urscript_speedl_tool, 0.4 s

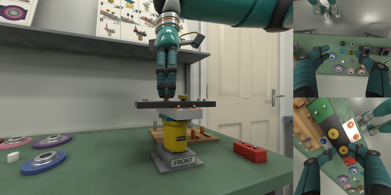R 51 -16 248, -1 100 0, -22 0 -97, 28, tips 0 -23 146, 12 22 147, -12 22 146. L -268 -74 55, 1 100 1, -96 1 -27, 64, tips 0 41 145, 12 -40 147, -12 -40 147. Base. Head -18 0. Camera 160, 0 0 100, 100 0 0

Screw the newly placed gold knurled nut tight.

speedl(in_tool([-0.005, 0.002, 0.004, -0.01, -0.01, -2.07]), a=5) # right
rq_move(198) # right
set_thumb([0.000, 0.000, 0.000]) # right
set_index([0.000, 0.000, 0.000]) # right
set_middle([0.000, 0.000, 0.000]) # right
speedl(in_tool([0.000, 0.000, 0.000, 0.00, 0.00, 0.00]), a=5) # left
rq_move(126) # left
set_thumb([0.000, 0.000, 0.000]) # left
set_index([0.000, 0.000, 0.000]) # left
set_middle([0.000, 0.000, 0.000]) # left
set_base([0.000, 0.000, 0.000])
set_head([0.00, 0.00])
